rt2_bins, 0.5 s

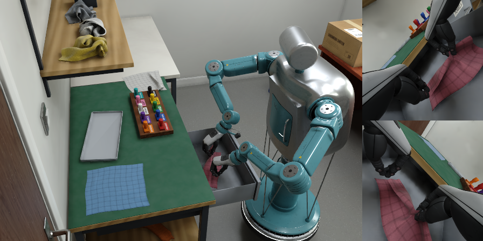R 475 -53 725, 0 0 -100, 100 9 0, 0, tips 15 39 126, 20 53 126, 3 48 126. L 483 90 726, 10 -5 -99, -90 42 -11, 0, tips 15 -43 124, 22 -52 126, 4 -50 125. Base. Camera 933 1130 1901, -20 -77 -61, -97 24 1

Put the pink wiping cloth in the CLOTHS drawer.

0 126 126 133 128 128 128 254 128 128 128 128 128 128 128 128 128 127 128 130 130 133 132 146 128 149 129 128 109 128 128 109 129 128 128 128
